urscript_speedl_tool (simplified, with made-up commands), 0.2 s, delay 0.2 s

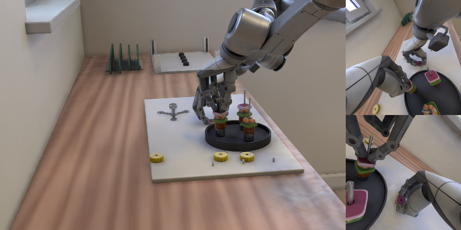R 99 446 1267, 0 100 0, -100 0 1, 27, tips 15 27 135, 26 70 135, 7 70 135, -11 44 66. L 106 369 1143, 4 100 0, 67 -2 -74, 0, tips 17 -42 134, 25 -59 134, 7 -59 134, -11 -44 66. Base. Camera 473, -1 32 95, 100 3 0

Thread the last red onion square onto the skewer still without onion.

right: speedl(in_tool([0.000, 0.002, -0.007, 0.00, 0.00, 0.00]), a=5)
right: rq_move(227)
right: set_thumb([0.000, 0.000, 0.000])
right: set_index([0.000, 0.000, 0.000])
right: set_middle([0.000, 0.000, 0.000])
right: set_ring([0.000, 0.000, 0.000])
left: speedl(in_tool([-0.003, 0.006, -0.075, 0.00, 0.00, 0.00]), a=5)
left: rq_move(204)
left: set_thumb([0.006, -0.029, -0.001])
left: set_index([-0.004, 0.027, -0.003])
left: set_middle([0.000, 0.024, -0.003])
left: set_ring([0.000, 0.001, 0.006])
set_base([0.000, 0.000, 0.00])
